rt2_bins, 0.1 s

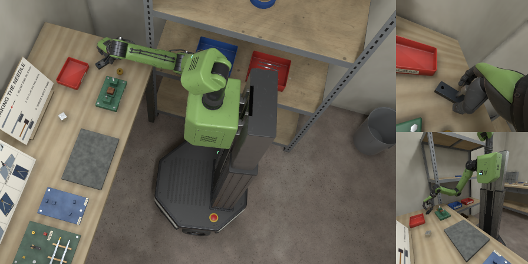R 510 -379 35, 0 -1 -100, 67 -74 1, 48, tips 16 14 125, 24 76 126, 7 78 125, -10 42 60. Base. Camera 130 606 1774, -3 -36 -93, -99 -9 7

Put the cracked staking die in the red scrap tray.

0 128 130 144 128 128 123 130 128 128 128 128 128 128 128 128 128 128 128 129 128 128 128
